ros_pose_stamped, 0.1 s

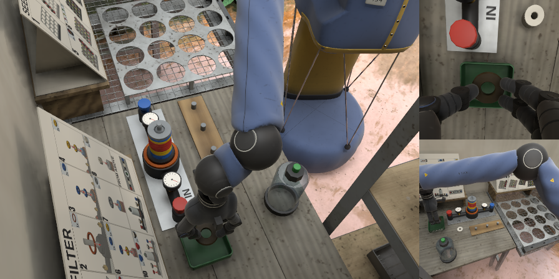R 895 -657 82, -1 1 -100, -27 96 1, 32, tips 0 -28 176, 15 26 177, -15 26 177. Base. Camera 1249 -736 981, -56 9 -82, 7 100 7
pose: {position: {x: 0.8951, y: -0.6569, z: 0.0825}, orientation: {x: 0.135, y: -0.991, z: -0.004, w: 0.006}}
gripper: {position: 0.0319}
thumb: {thumb_x: 0.0000, thumb_y: -0.0281, thumb_z: 0.1755}
index: {index_x: 0.0152, index_y: 0.0263, index_z: 0.1774}
middle: {middle_x: -0.0152, middle_y: 0.0264, middle_z: 0.1772}
base: {forward: 0.0000, left: 0.0000, turn_left: 0.000}

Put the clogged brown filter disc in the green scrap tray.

pose: {position: {x: 0.9010, y: -0.6583, z: 0.0732}, orientation: {x: 0.135, y: -0.991, z: -0.002, w: 0.001}}
gripper: {position: 0.0172}
thumb: {thumb_x: 0.0000, thumb_y: -0.0201, thumb_z: 0.1728}
index: {index_x: 0.0152, index_y: 0.0204, index_z: 0.1755}
middle: {middle_x: -0.0152, middle_y: 0.0206, middle_z: 0.1752}
base: {forward: 0.0001, left: 0.0000, turn_left: 0.000}
